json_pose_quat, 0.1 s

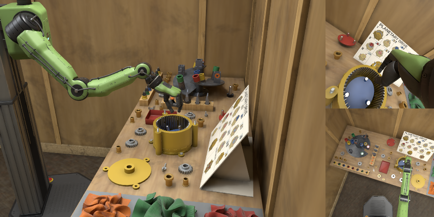R 690 -331 178, 14 -8 -99, 92 -35 16, 7, tips 15 31 124, 16 62 126, 6 44 74, -10 40 66. Base. Camera 510 -1551 782, 9 90 -44, 99 -11 -2
{"arm": {"position": [0.690, -0.331, 0.178], "rotation": [0.074, 0.820, 0.567, 0.034], "gripper": 0.007, "thumb": [0.015, 0.031, 0.124], "index": [0.016, 0.062, 0.126], "middle": [0.006, 0.044, 0.074], "ring": [-0.010, 0.040, 0.066]}, "base": [0.000, 0.000, 0.000]}

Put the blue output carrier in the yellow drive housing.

{"arm": {"position": [0.695, -0.330, 0.185], "rotation": [0.088, 0.821, 0.561, 0.062], "index": [0.015, 0.062, 0.126], "middle": [0.006, 0.044, 0.073]}}
